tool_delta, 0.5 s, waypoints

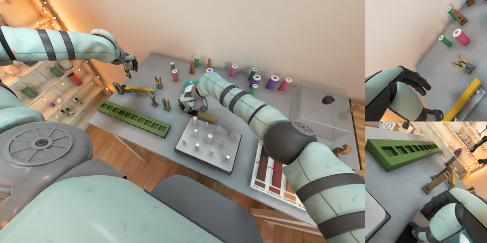R -15 525 385, 0 100 0, -93 0 37, 20, tips 13 22 104, 18 54 106, 4 54 105. L -252 403 509, -17 98 3, -26 -2 -96, 39, tips 13 -14 105, 18 -65 105, 3 -65 105. Base. Head 28 52. Camera 1344, -5 86 51, 100 6 0

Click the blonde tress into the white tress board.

R500500483500500500482t501516495i500491497m500496498 L492491501501497500501t500500500i500500500m500500500 B500500500
